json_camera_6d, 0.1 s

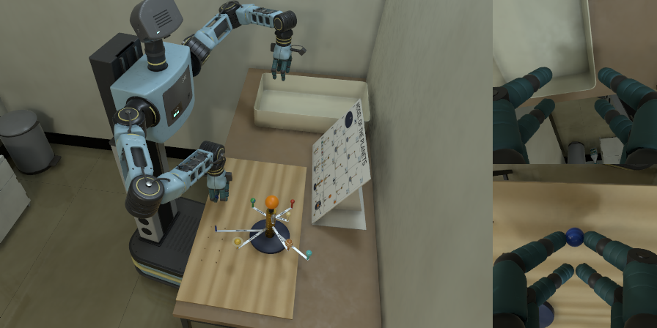R -92 118 1456, 9 71 70, 14 -70 70, 14, tips 18 -15 131, 19 15 131, -19 8 129, -19 -9 129. L 143 -373 1638, 0 70 71, -34 67 -66, 43, tips 19 30 131, 19 -29 131, -19 -29 131, -19 29 131. Base. Camera 1175, 0 -70 -71
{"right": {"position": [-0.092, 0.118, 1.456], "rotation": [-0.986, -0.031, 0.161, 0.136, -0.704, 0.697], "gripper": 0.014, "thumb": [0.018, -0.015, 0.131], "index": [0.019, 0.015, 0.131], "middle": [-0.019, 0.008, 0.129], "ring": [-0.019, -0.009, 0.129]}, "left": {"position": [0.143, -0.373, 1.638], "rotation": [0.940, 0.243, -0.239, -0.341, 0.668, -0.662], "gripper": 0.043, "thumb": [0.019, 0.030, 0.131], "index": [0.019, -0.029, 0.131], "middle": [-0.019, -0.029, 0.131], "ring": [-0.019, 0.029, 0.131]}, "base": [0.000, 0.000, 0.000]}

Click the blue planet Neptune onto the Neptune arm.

{"right": {"position": [-0.087, 0.128, 1.393], "rotation": [-0.987, -0.033, 0.160, 0.137, -0.703, 0.698], "gripper": 0.000, "thumb": [0.018, -0.011, 0.130], "index": [0.019, 0.009, 0.129], "middle": [-0.019, 0.009, 0.129], "ring": [-0.019, -0.009, 0.129]}, "left": {"position": [0.142, -0.373, 1.638], "rotation": [0.940, 0.242, -0.240, -0.341, 0.669, -0.661], "gripper": 0.043, "thumb": [0.019, 0.030, 0.131], "index": [0.019, -0.029, 0.132], "middle": [-0.019, -0.029, 0.132], "ring": [-0.019, 0.029, 0.132]}, "base": [0.000, 0.000, 0.000]}
